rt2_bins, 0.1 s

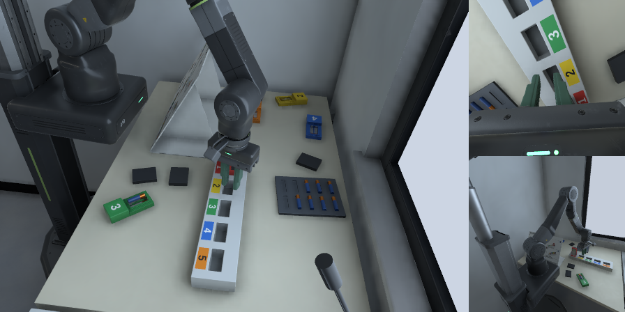R 502 -196 79, -1 0 -100, -96 28 1, 20. Base. Camera 593 -806 675, -11 76 -64, 98 19 5

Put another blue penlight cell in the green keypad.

0 149 133 129 128 129 140 208 128 128 128
